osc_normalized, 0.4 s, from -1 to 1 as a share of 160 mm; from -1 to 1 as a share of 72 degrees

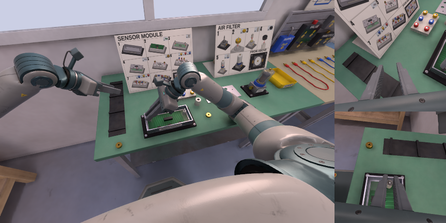R 454 -20 913, 6 62 -78, 99 -10 0, 15. L 589 104 987, 42 -51 -75, -77 -64 0, 34. Camera 125 -13 1374, 57 -17 -80, -28 -96 1

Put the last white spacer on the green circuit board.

[-0.008, -0.010, 0.004, 0.000, 0.000, -0.002, 1.00, -0.006, -0.019, 0.001, -0.004, 0.000, -0.002, 0.47]
